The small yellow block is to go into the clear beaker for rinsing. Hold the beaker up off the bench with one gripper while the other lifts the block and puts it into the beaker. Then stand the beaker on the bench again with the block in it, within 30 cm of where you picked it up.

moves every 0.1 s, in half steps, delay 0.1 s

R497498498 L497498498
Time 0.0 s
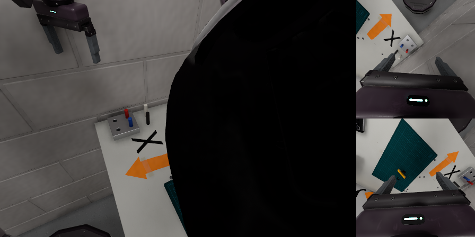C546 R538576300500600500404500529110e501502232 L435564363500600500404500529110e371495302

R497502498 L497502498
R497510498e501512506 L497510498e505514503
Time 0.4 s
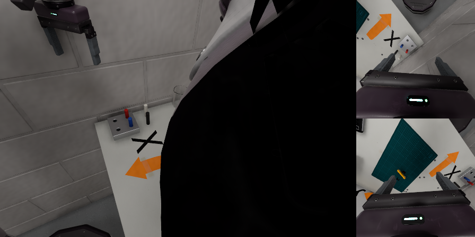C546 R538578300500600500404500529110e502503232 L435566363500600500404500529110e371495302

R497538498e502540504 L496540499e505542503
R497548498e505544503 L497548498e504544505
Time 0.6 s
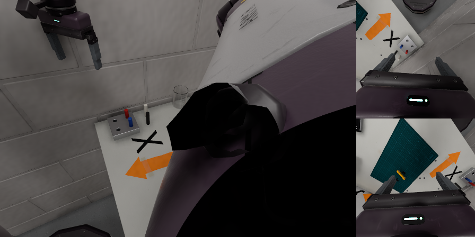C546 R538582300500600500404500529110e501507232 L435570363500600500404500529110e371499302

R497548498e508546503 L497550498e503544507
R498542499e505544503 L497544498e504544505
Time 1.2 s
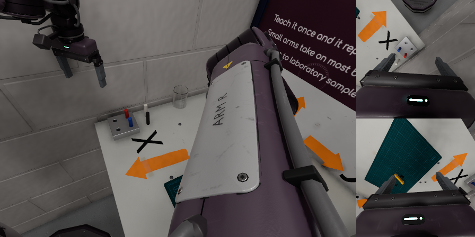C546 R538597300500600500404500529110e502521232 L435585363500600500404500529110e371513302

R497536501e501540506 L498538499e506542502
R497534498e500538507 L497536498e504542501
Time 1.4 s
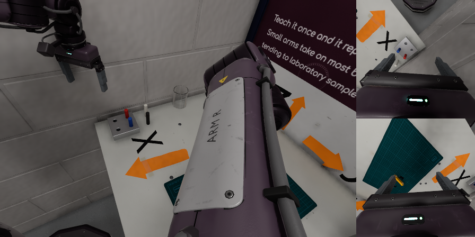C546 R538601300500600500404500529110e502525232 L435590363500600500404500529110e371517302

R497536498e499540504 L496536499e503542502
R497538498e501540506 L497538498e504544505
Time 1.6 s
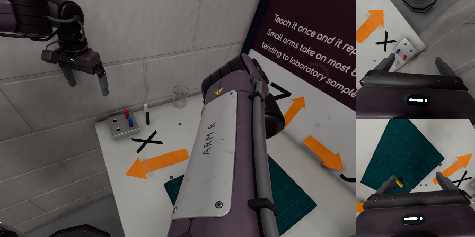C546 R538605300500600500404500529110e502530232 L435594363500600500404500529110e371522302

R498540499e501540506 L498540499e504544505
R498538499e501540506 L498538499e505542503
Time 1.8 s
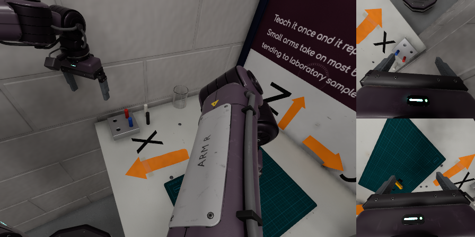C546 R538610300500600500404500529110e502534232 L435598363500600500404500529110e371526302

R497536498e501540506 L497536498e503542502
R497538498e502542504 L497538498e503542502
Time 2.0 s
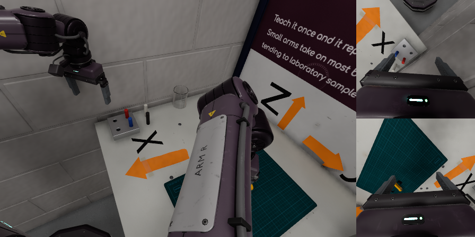C546 R538614300500600500404500529110e502538232 L435603363500600500404500529110e371531302

R497538498e502542504 L497540498e503544502
R498536499e501540506 L498538499e505544503
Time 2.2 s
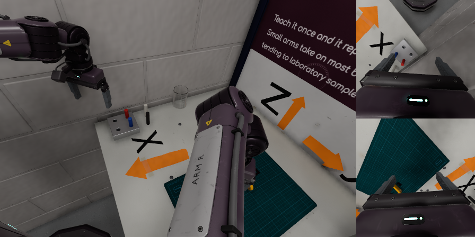C546 R538619300500600500404500529110e502543232 L435607363500600500404500529110e371535302

R497534501e498538506 L498534499e503542502
R497528501e494534508 L497528498e504542501
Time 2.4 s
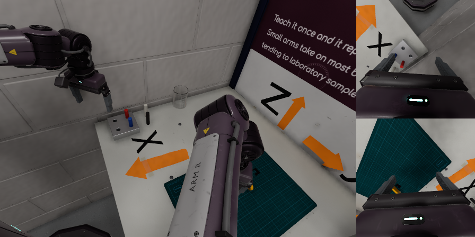C546 R538623300500600500404500529110e502547232 L435611363500600500404500529110e371539302

R497516498e495526507 L496518499e504530501
hold
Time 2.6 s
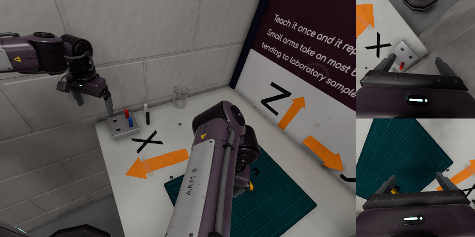C546 R538626300500600500404500529110e502551232 L435614363500600500404500529110e371544302

hold
R498500499
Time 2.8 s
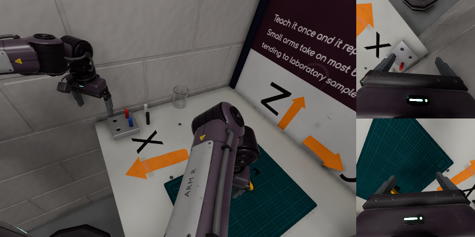C546 R538626300500600500404500529110e501552232 L435615363500600500404500529110e371545302

hold
hold
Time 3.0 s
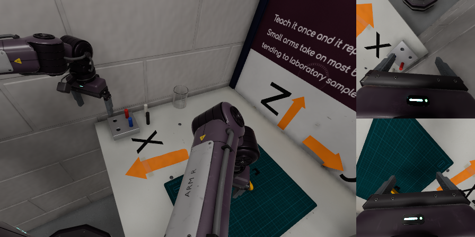C546 R538626300500600500404500529110e501552232 L435615363500600500404500529110e371545302

R514502507499494497460 L500500493502494497460
R532504517499486494460 L503498485503486495460
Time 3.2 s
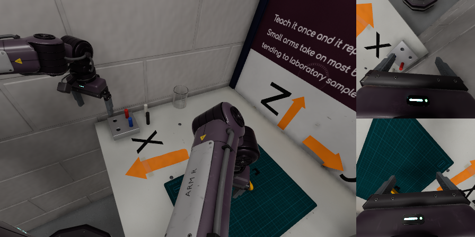C546 R538626300500600500404500528110e501552233 L435615363500600500404500528110e371545302

R554508530498476492460 L505498479505478493460
R572510540500470490500 L508500474507470490500
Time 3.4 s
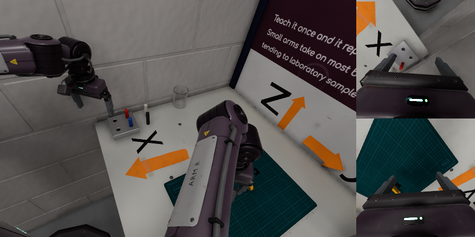C546 R543627303502600499402502521106e502552236 L436615361502600502402502522108e369544301

R581512544499468487460 L509500472508466488460
R583512545497466486460e517524575 L509498470508466488460
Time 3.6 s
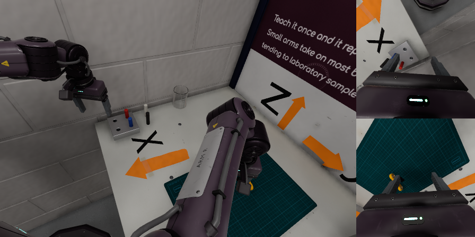C546 R552628308506600499401506510077e502552243 L437615358506600505401505510079e366543301

R583512545497466486468e522534574 L509498470507468490467
R578512542499468487500e520536567 L508498474507470490500
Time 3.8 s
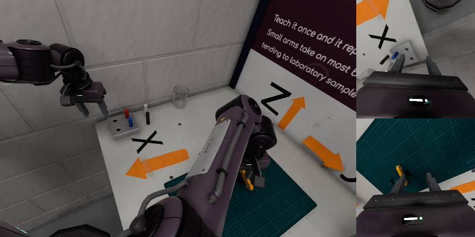C546 R561630313511599499401511496049e503554252 L438615355509599509400509497050e363542300

R558506532500474490500e515532552 L505498479506478492500
R535502519498484492500e514526536 L500498486503486495500
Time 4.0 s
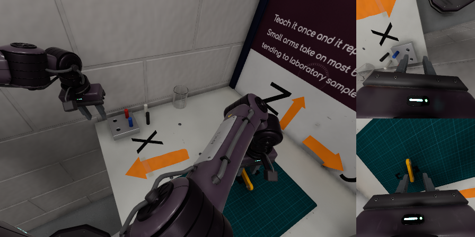C546 R570632317515599500402514485038e505558259 L440615352511599513402513487039e361542300

R516500509 L498498492502492497500e500504510
R503498502501498498500
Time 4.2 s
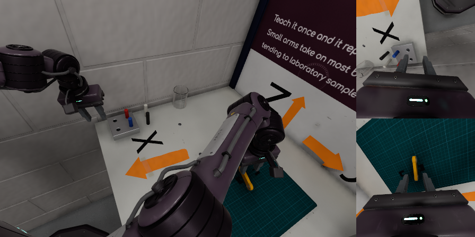C546 R573632319517599500403517480038e507561263 L440614351512598515403515482039e359541300

hold
hold
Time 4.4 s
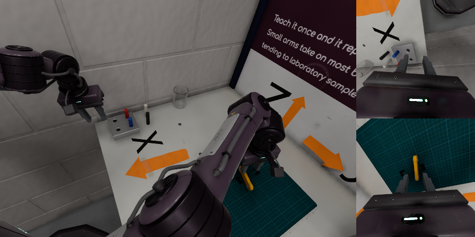C546 R573632319517599500404517480038e507561263 L440615351512598515403515482039e359542301

hold
hold
R497498498
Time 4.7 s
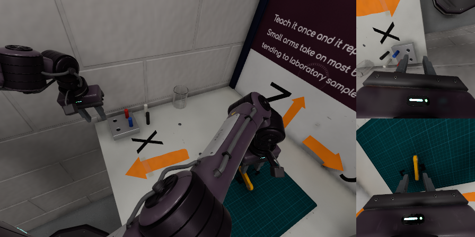C546 R573632319517599500404517480038e507561263 L440614351512598515403515482039e359542301

L496498499
hold
R497498498
hold
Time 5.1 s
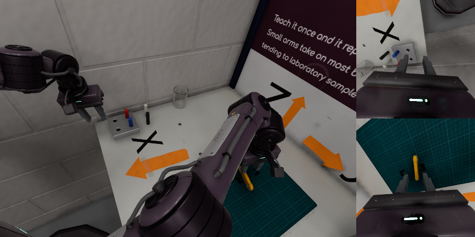C546 R573632319517599500404517480038e507561263 L440614351512598515403515482039e358542301

R497498498
R497504498
R499518497
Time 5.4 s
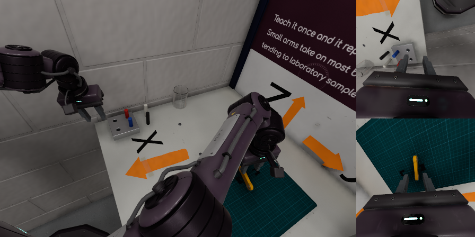C546 R573632319517599500404517480038e507561263 L440614351512598515403515482039e358542301

R501530498
R501534498
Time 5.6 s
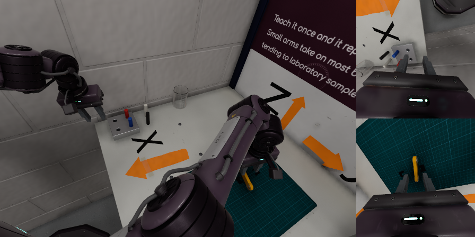C546 R573635319517599500403517480038e508562262 L439614351512598515403515482039e358542301

R501534498
R501536498
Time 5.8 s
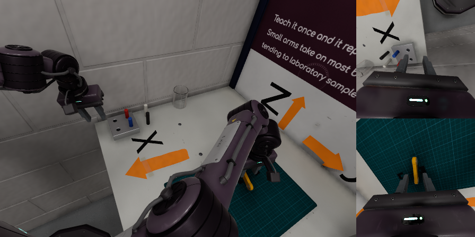C546 R574639319517599500403517480038e509563262 L440614351512598515403515482039e358542301

R501534498
R501530498
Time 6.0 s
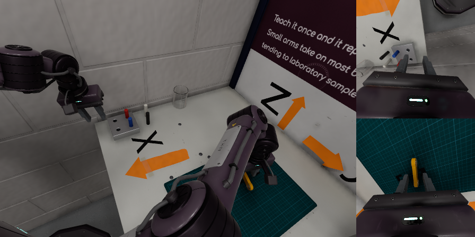C546 R574643319517599500404517480038e511565261 L440614351512598515403515482039e358542301

R499520497
hold
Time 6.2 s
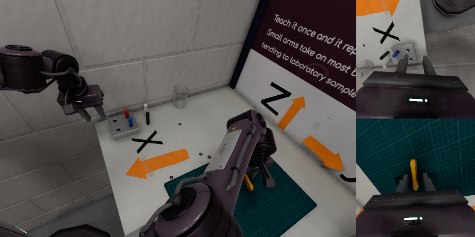C546 R574646319517599500403517480038e512566261 L440614351512598515403515482039e358542301

hold
hold
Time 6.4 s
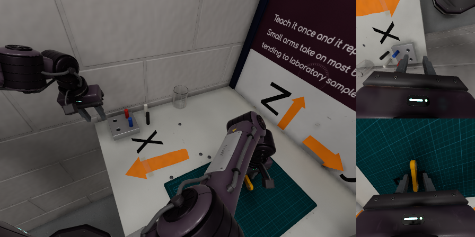C546 R574647319517599500403517480038e513567261 L440614351512598515403515482039e358542301

R498498499500500500462
hold
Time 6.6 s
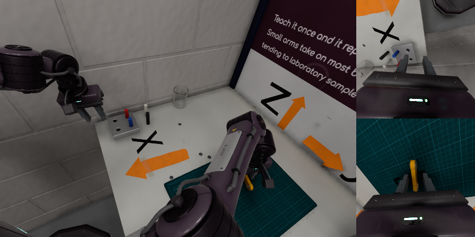C546 R574647319517599500403517480038e512567260 L440614351512598515403515482039e358542301

hold
hold
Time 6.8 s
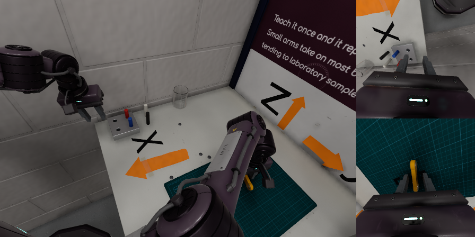C546 R575647319517599500403517480038e512567261 L440614351512598515403515482039e358542301

hold
hold
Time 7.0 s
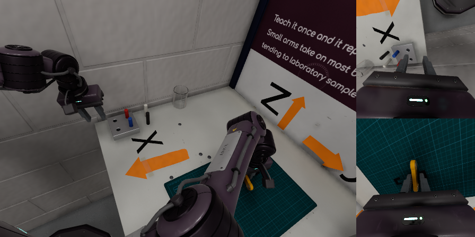C546 R575647319517599500403517480014e512567261 L440614351512598515403515482039e358542301

hold
hold
R497490498
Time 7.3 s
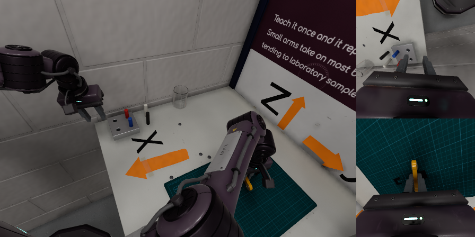C546 R575647319517599500403517480010e512567261 L440614351512598515403515482039e358542301

R496478499
R496462499
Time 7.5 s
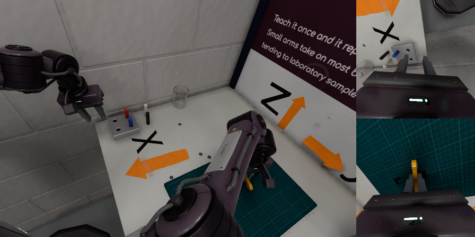C546 R574646319517599500403517480010e512566261 L440614351512598515403515482039e358542301

R494450498
R492450497
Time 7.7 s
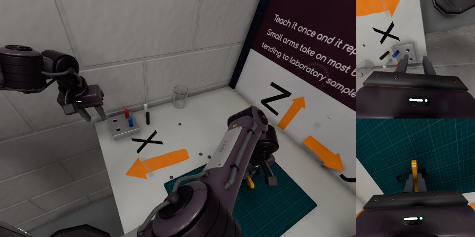C546 R574641319517599500403517480010e511565261 L440614351512598515403515482039e358542301

R494462498
R496476499
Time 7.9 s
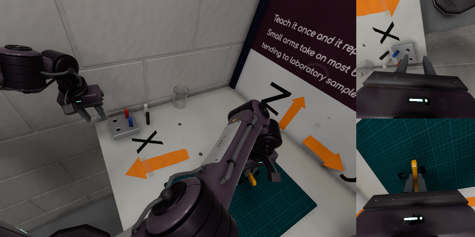C546 R574636319517599500403517480010e509563262 L439614351512598515403515482039e358542301

hold
R498496499
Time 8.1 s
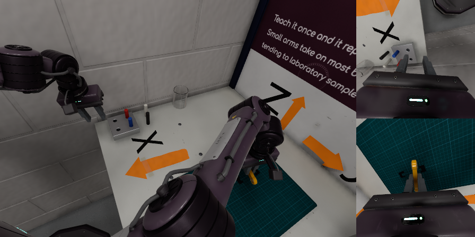C546 R573634319517599500403517480010e508562262 L440614351512598515403515482039e358542301

hold
hold
R487496501498492499500 L498500496500498500500
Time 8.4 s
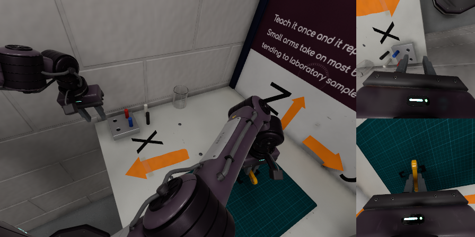C546 R574635319517599500403517480010e508562262 L440614351512598515403515482039e358542301

R475496505498484499500 L500500493499494497500
R461496507497476501500 L502500489499492494500e496506519
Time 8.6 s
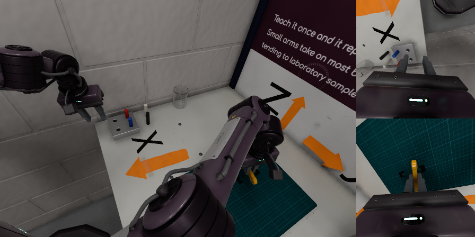C546 R573634319517599500404517478010e508562262 L440614351512598515403515481039e359542301

R450496509496470502500e498492489 L502500489500490493500e494508523
R445496513496466502500e501496488 L504502488500488493500e494506520
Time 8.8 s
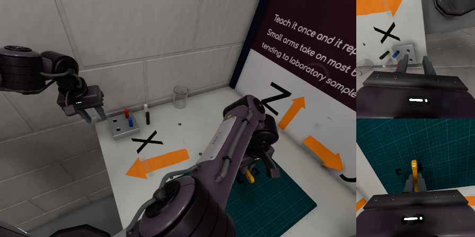C546 R569634320517599500406516469010e507560260 L440615350514598515404517478039e357542302

R443498512496464502500 L506502485500486493500e492508522
R443498512496462502500 L507502483501484491500e492512526
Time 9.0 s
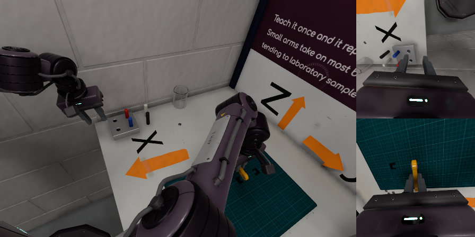C546 R563634322516599501411515457010e507559258 L441615349515598515405519474039e356543304

R442496514496462502500 L507502483500482490500
R442496514495464504500 L507502483500482490500
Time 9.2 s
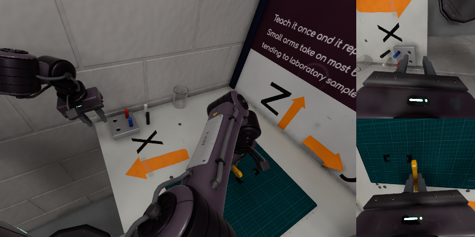C546 R557634323516599502418514444010e506558256 L442615347518597517408522468039e355544307

R442496514495464504500e500500500 L510502482500482490500
R443498512496464502500e504502498 L510502482501482488500
